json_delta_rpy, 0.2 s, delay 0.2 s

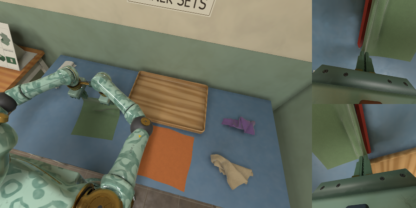R 560 -18 98, 11 -1 -99, 99 0 11, 2. L 556 147 98, 13 -1 -99, -99 -1 -13, 2. Base. Camera 136 -342 874, 53 8 -85, 24 -97 5

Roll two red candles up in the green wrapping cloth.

{"right": {"position": {"x": 13.5, "y": -0.3, "z": -10.5}, "rotation": {"roll": -0.1, "pitch": 0.5, "yaw": 0.2}, "grip": 0.00}, "left": {"position": {"x": 14.7, "y": -0.6, "z": -9.4}, "rotation": {"roll": -0.2, "pitch": 0.9, "yaw": -0.1}, "grip": 0.03}}
